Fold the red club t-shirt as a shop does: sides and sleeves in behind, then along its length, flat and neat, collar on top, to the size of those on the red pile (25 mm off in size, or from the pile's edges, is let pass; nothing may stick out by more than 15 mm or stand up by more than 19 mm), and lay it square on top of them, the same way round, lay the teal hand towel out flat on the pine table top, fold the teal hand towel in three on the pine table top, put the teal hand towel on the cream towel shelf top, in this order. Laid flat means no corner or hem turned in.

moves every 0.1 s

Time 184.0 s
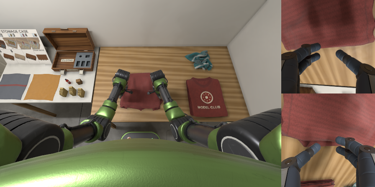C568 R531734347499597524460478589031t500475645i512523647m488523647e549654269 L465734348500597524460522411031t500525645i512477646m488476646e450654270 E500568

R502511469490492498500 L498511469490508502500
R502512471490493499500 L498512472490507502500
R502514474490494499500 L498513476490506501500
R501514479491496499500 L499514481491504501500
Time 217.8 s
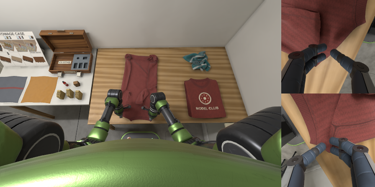C568 R522744307500600509528491596007t500487646i512511646m488511646e557656245 L462744312500600510514509401007t500513646i512489647m488489647e444656245 E500568

R520489508505507501500 L486489506504489499500
R525489511505507501500 L483490506504487499500
R529490512505508501500 L481490507505486499500
R532491514504508501500 L478491508505485498500
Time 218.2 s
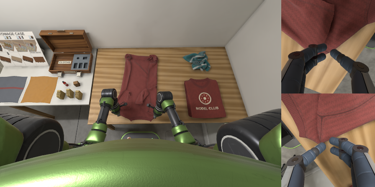C568 R531740312499599515536487592007t500487646i512511646m488511646e558656241 L456740315500599515530514406007t500513646i512489647m488489647e444656242 E500568

R535492516504509501500 L475491508505484497500
R538492517505510501500 L473492509505483497500
R538493517505510501500 L473492510505483497500
R527495511503507501500 L481495507
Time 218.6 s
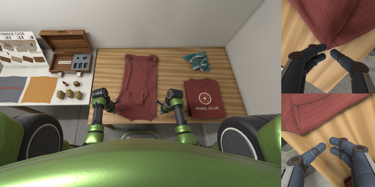C568 R544738318499598520547483586007t500487646i512511646m488511646e556656239 L447737318500598520549518415007t500513646i512489647m488489647e446656239 E500568

R514497505502504500500 L490497503502494499500
L498499500
hold
hold
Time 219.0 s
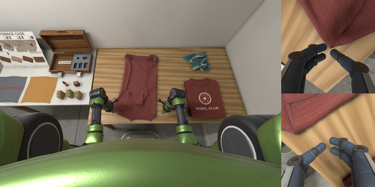C568 R546737319500598521549482585007t500487646i512511646m488511646e555656239 L445737319500598521551518416007t500513646i512489647m488489647e446656239 E500568

L504500500499499500500t500503500i500497500m500497500
L509500502498497500500t500510500i500489500m500489500
L515500504497495499500
L519500506497494499500t500507499
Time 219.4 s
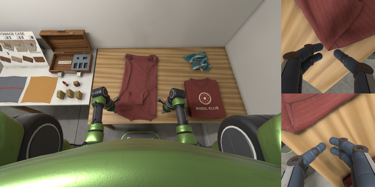C568 R545737319500598521549482585007t500487646i512511646m488511646e555656239 L449737320500598519555516418024t500521646i512480647m488480647e446656241 E500568

L522501507496493498500
L525502507495492498500
L525503508495492498500
L525504508495493499500
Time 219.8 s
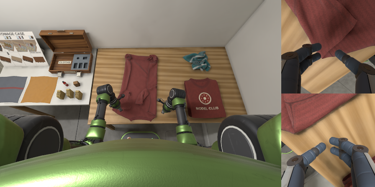C568 R545737319500598521549482585007t500487646i512511646m488511646e555656239 L457738323500599513563510423028t500523645i512478647m488478647e445656245 E500568

L524505507495494499500
L524505507495494499500
L524507508495494499500
L524508508495495499500
